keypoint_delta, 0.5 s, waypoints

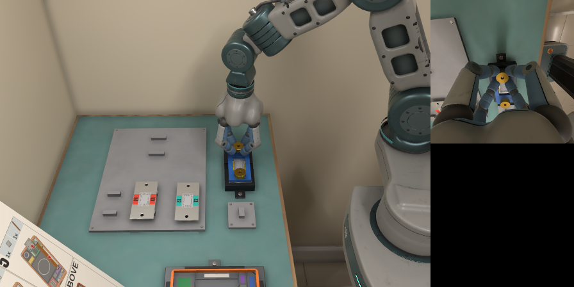R 52 709 765, 0 100 0, 65 0 -76, 24, tips 0 -21 157, 22 0 157, 0 21 158, -21 0 157. Base. Camera 761, 0 68 74, 100 1 0

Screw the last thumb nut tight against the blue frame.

R500500500536500491460500509t500506497i490500495m500489495r511500495 B500500500
